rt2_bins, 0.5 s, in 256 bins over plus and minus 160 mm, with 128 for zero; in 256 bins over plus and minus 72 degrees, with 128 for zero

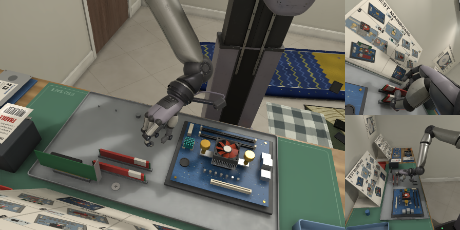R 483 -358 891, 42 -20 -88, 61 -66 44, 16, tips 14 19 90, 14 59 92, 5 37 62, -8 34 55. Base. Camera 832 -347 1361, -69 4 -73, 0 100 6

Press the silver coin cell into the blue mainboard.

0 148 97 128 137 148 103 208 128 129 128 128 131 128 128 128 128 128 128 128 128 128 128
